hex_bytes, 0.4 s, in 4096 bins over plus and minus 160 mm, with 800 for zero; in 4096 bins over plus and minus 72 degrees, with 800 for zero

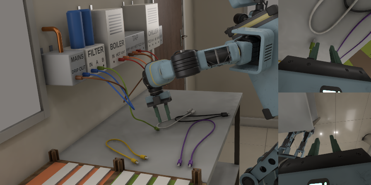R 605 383 2050, 0 100 -1, 28 1 96, 35. L 77 554 1444, 22 95 -22, 94 -26 -20, 35. Base. Camera 613, -2 28 96, 100 7 0

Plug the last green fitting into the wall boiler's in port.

800800800800800800AF97CA6557B67FA7CE84CAF9800800800
